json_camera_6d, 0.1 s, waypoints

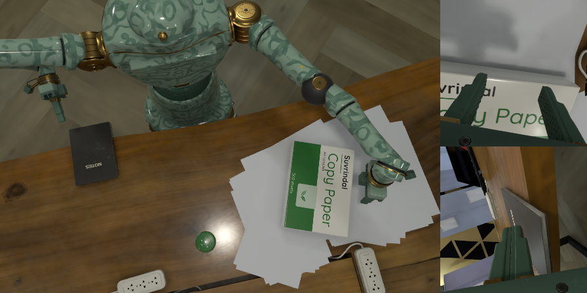R -560 -99 1285, 29 95 10, -8 -8 99, 0. L 460 140 1152, 4 41 91, -18 90 -40, 60. Camera 1286, 0 -23 -97
{"right": {"position": [-0.560, -0.099, 1.285], "rotation": [-0.955, 0.292, -0.055, -0.082, -0.081, 0.993], "gripper": 0.000}, "left": {"position": [0.460, 0.140, 1.152], "rotation": [0.983, 0.151, -0.108, -0.182, 0.898, -0.402], "gripper": 0.060}}

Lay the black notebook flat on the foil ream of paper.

{"right": {"position": [-0.532, -0.123, 1.301], "rotation": [-0.953, 0.298, -0.057, -0.051, 0.028, 0.998], "gripper": 0.054}, "left": {"position": [0.460, 0.140, 1.152], "rotation": [0.983, 0.152, -0.107, -0.182, 0.899, -0.399], "gripper": 0.060}}
